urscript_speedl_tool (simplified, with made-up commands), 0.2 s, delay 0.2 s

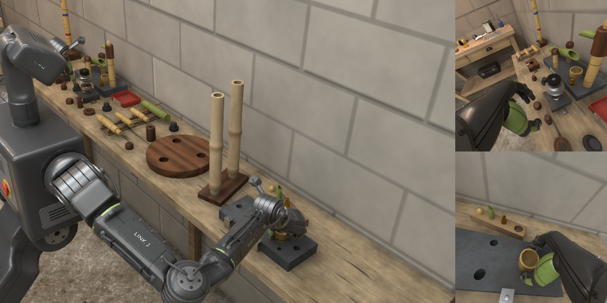R 189 920 1040, -13 95 29, 90 -1 44, 46, tips 15 15 125, 24 77 126, 6 77 124, -10 43 56, -22 42 51. L -615 836 1854, 23 95 21, 64 1 -76, 42, tips 15 -18 124, 24 -75 125, 6 -75 125, -10 -40 66, -21 -39 59. Base. Camera 971, 2 53 85, 100 -4 0

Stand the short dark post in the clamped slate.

right: speedl(in_tool([0.008, -0.009, -0.112, 0.02, 0.04, -0.04]), a=5)
right: rq_move(106)
right: set_thumb([0.000, 0.000, 0.000])
right: set_index([0.000, 0.000, 0.000])
right: set_middle([0.000, -0.005, -0.002])
right: set_ring([0.000, -0.001, 0.018])
right: set_little([-0.001, -0.002, 0.014])
left: speedl(in_tool([-0.001, 0.000, 0.082, -0.04, -0.01, -0.01]), a=5)
left: rq_move(144)
left: set_thumb([0.000, 0.000, 0.000])
left: set_index([0.000, 0.000, 0.000])
left: set_middle([0.000, 0.000, 0.000])
left: set_ring([0.000, 0.000, 0.000])
left: set_little([0.000, 0.000, 0.000])
set_base([0.000, 0.000, 0.00])
